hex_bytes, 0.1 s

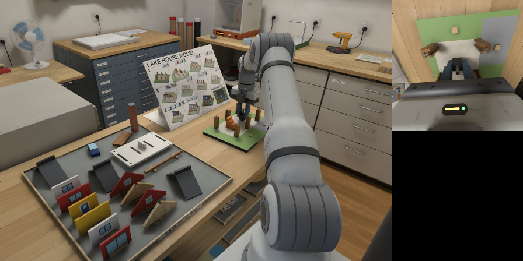R 206 542 1020, 0 100 0, 78 0 -63, 23. Base. Camera 585, 0 52 85, 100 -1 0

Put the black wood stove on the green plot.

7FA7F980F800800800FF2800800800
